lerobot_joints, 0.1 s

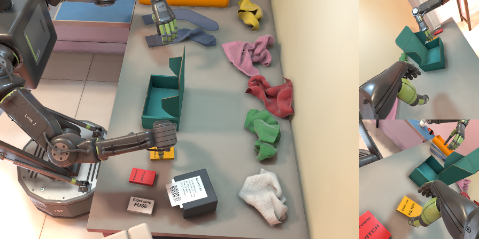R joints 57 34 -37 62 87 -99 -81, 534 -255 819, 0 -1 -100, -13 99 -1, 75, tips 15 2 124, 21 91 125, 4 92 125, -13 92 121, -27 93 108. L joints 45 43 -23 99 84 -83 -31, 503 199 912, 8 -15 -99, -42 89 -17, 60, tips 15 -9 125, 21 -85 125, 4 -85 126, -13 -84 122, -27 -87 110. Torso joints 339. Base. Camera 639 -933 1853, -3 61 -79, 100 6 0
{"right_j1.pos": 57.2, "right_j2.pos": 34.5, "right_j3.pos": -36.8, "right_j4.pos": 61.6, "right_j5.pos": 87.2, "right_j6.pos": -98.9, "right_j7.pos": -80.8, "right_grip.pos": 78, "right_thumb_x.pos": 14.9, "right_thumb_y.pos": 1.6, "right_thumb_z.pos": 124.3, "right_index_x.pos": 21.5, "right_index_y.pos": 91.3, "right_index_z.pos": 125.1, "right_middle_x.pos": 3.8, "right_middle_y.pos": 91.6, "right_middle_z.pos": 125.3, "right_ring_x.pos": -12.6, "right_ring_y.pos": 92.0, "right_ring_z.pos": 121.4, "right_little_x.pos": -27.4, "right_little_y.pos": 93.5, "right_little_z.pos": 107.6, "left_j1.pos": 45.0, "left_j2.pos": 42.5, "left_j3.pos": -23.1, "left_j4.pos": 98.7, "left_j5.pos": 84.1, "left_j6.pos": -82.9, "left_j7.pos": -31.2, "left_grip.pos": 63, "left_thumb_x.pos": 14.8, "left_thumb_y.pos": -9.2, "left_thumb_z.pos": 124.6, "left_index_x.pos": 20.7, "left_index_y.pos": -84.5, "left_index_z.pos": 125.1, "left_middle_x.pos": 3.9, "left_middle_y.pos": -84.6, "left_middle_z.pos": 125.6, "left_ring_x.pos": -12.5, "left_ring_y.pos": -84.3, "left_ring_z.pos": 121.9, "left_little_x.pos": -27.0, "left_little_y.pos": -86.7, "left_little_z.pos": 109.6, "t1.pos": 338.7, "forward.pos": 0.0, "left.pos": 0.0, "turn_left.pos": 0.0}

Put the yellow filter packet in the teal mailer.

{"right_j1.pos": 54.8, "right_j2.pos": 33.7, "right_j3.pos": -37.0, "right_j4.pos": 58.9, "right_j5.pos": 86.4, "right_j6.pos": -96.5, "right_j7.pos": -85.0, "right_grip.pos": 78, "right_thumb_x.pos": 15.0, "right_thumb_y.pos": 2.3, "right_thumb_z.pos": 124.2, "right_index_x.pos": 21.4, "right_index_y.pos": 90.9, "right_index_z.pos": 125.1, "right_middle_x.pos": 3.8, "right_middle_y.pos": 91.3, "right_middle_z.pos": 125.3, "right_ring_x.pos": -12.6, "right_ring_y.pos": 91.5, "right_ring_z.pos": 121.4, "right_little_x.pos": -27.3, "right_little_y.pos": 93.7, "right_little_z.pos": 107.9, "left_j1.pos": 45.0, "left_j2.pos": 42.5, "left_j3.pos": -23.1, "left_j4.pos": 98.7, "left_j5.pos": 84.1, "left_j6.pos": -82.9, "left_j7.pos": -31.2, "left_grip.pos": 63, "left_thumb_x.pos": 14.9, "left_thumb_y.pos": -8.9, "left_thumb_z.pos": 124.6, "left_index_x.pos": 20.7, "left_index_y.pos": -84.1, "left_index_z.pos": 125.6, "left_middle_x.pos": 4.0, "left_middle_y.pos": -83.8, "left_middle_z.pos": 125.0, "left_ring_x.pos": -12.5, "left_ring_y.pos": -84.4, "left_ring_z.pos": 121.9, "left_little_x.pos": -27.0, "left_little_y.pos": -86.7, "left_little_z.pos": 109.6, "t1.pos": 338.6, "forward.pos": 0.0, "left.pos": 0.0, "turn_left.pos": 0.0}
